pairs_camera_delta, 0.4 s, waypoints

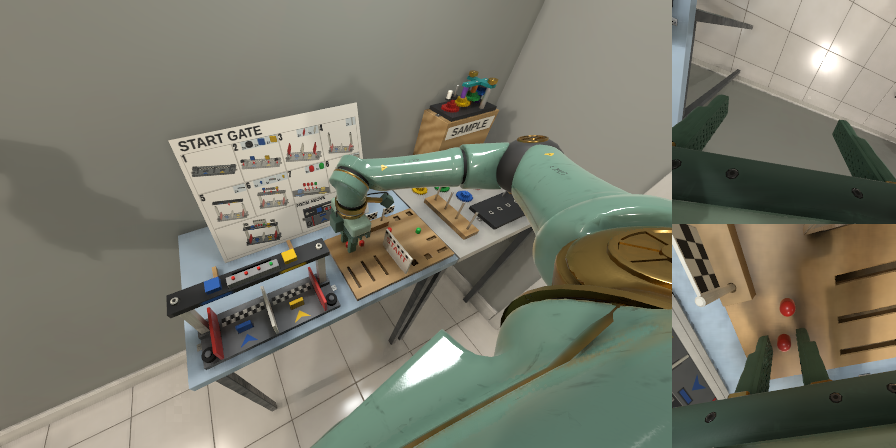R 32 49 637, 0 67 74, 44 67 -60, 26. L -498 162 235, 0 67 74, -81 43 -39, 110. Base. Camera 532, 0 -67 -74

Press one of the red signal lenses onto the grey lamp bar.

R: position x=+0 y=-7 z=-8 grip=-26 | L: position x=+0 y=+0 z=+0
